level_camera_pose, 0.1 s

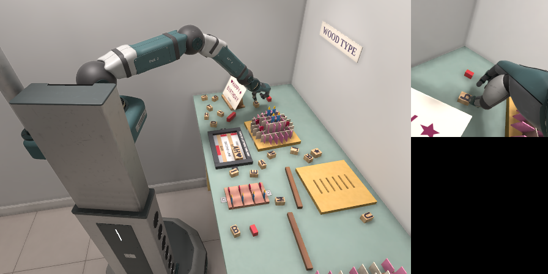R 245 766 1164, -4 95 31, 97 -4 24, 18, tips 15 24 124, 15 69 125, 6 44 74. Base. Camera 824, -4 66 75, 100 5 0
R561691541496595531597496524018t500500500i500500500m500500500 B500500500

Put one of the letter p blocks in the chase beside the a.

R560692542496595531597496525018
